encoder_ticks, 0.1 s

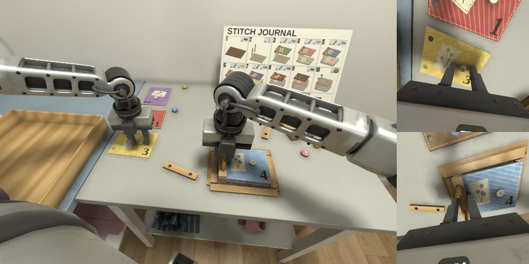R joints 77 -2 -86 83 -104 93 65, 390 90 51, 0 0 -100, 32 -95 0, 22. L joints 102 76 -123 113 -96 70 64, 365 360 16, 0 0 -100, 45 -89 0, 34. Torso joints 343. Base. Head 25 46. Camera 113 34 437, 63 30 -72, 43 -90 0
2924,2028,1068,2992,868,3103,2792,22,3213,2914,653,3336,958,2844,2778,34,343,0,0,2048,2335,2570

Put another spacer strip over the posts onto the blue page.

2923,2026,1069,2986,871,3105,2794,30,3214,2914,653,3336,958,2845,2778,0,343,0,0,2048,2334,2570
